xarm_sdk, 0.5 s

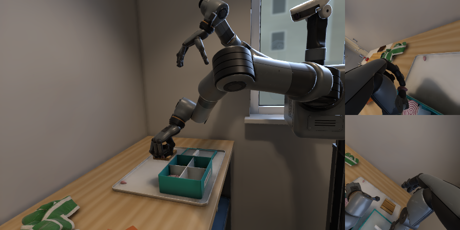R 504 51 477, 0 0 -100, 100 0 0, 96, tips 17 -13 122, 29 106 123, 6 107 125, -18 107 121. L 594 229 111, -1 9 -100, -63 -78 -7, 1, tips 17 -32 107, 25 -56 109, 6 -44 68, -13 -41 60. Base. Camera 271 928 427, 35 -92 -19, -94 -35 -6
right.set_servo_cartesian([504.2, 50.5, 476.7, -179.9, 0.0, 90.0])
right.set_gripper_position(850)
right.move_thumb(16.8, -12.7, 121.9)
right.move_index(29.1, 106.0, 123.5)
right.move_middle(5.6, 107.0, 124.6)
right.move_ring(-18.0, 106.8, 121.1)
left.set_servo_cartesian([593.8, 228.7, 110.9, -176.0, 3.7, -38.6])
left.set_gripper_position(9)
left.move_thumb(16.9, -32.4, 107.5)
left.move_index(24.7, -55.6, 109.2)
left.move_middle(5.6, -44.1, 67.9)
left.move_ring(-13.3, -41.5, 60.4)
base.move(0.0, 0.0, 0.0)

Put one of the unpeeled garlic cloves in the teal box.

right.set_servo_cartesian([503.6, 51.0, 477.2, -180.0, 0.0, 90.0])
left.set_servo_cartesian([489.6, 253.9, 94.3, -171.4, 8.7, -30.7])
left.set_gripper_position(0)
left.move_thumb(18.0, -36.7, 105.6)
left.move_index(24.7, -51.1, 107.1)
left.move_middle(5.6, -44.1, 66.3)
left.move_ring(-13.3, -42.5, 58.3)
